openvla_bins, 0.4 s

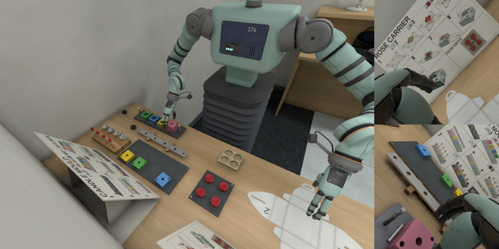R -90 -17 905, 1 73 68, -53 58 -62, 58, tips 13 4 104, 18 75 105, 3 75 106. L 355 207 476, 3 74 68, 56 -58 60, 81, tips 13 10 103, 18 -89 104, 3 -89 105. Base. Camera 1467, -3 -74 -67

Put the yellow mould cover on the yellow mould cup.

83 155 98 128 133 131 186 128 128 128 128 128 128 128 128 128 128 128 128 128 128 128 255 128 128 128 128 128 128 128 128 128 128 128 128
